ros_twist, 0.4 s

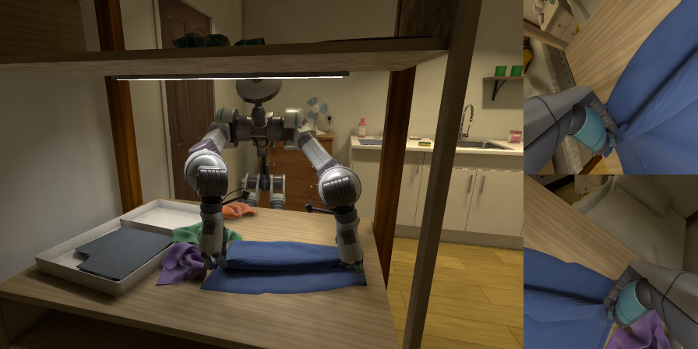R 985 0 879, -43 5 -90, 90 -11 -43, 0, tips 21 46 153, 31 64 155, 5 61 153. L 914 406 865, -57 28 -77, -82 -17 54, 0, tips 24 -40 154, 30 -62 155, 8 -60 154. Base. Camera 1769 228 1383, -95 -12 -27, -13 99 0

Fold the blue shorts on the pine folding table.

right_twist: {linear: {x: 0.017, y: -0.012, z: -0.004}, angular: {x: 0.01, y: -0.07, z: 0.00}}
right_gripper: {position: 0.000}
right_thumb: {thumb_x: 0.000, thumb_y: 0.000, thumb_z: 0.000}
right_index: {index_x: 0.000, index_y: 0.000, index_z: 0.000}
right_middle: {middle_x: 0.000, middle_y: 0.000, middle_z: 0.000}
left_twist: {linear: {x: 0.027, y: -0.011, z: -0.003}, angular: {x: -0.08, y: 0.08, z: -0.03}}
left_gripper: {position: 0.000}
left_thumb: {thumb_x: 0.000, thumb_y: 0.000, thumb_z: 0.000}
left_index: {index_x: 0.000, index_y: 0.000, index_z: 0.000}
left_middle: {middle_x: 0.000, middle_y: 0.000, middle_z: 0.000}
cmd_vel: {linear: {x: 0.000, y: 0.000}, angular: {z: 0.000}}
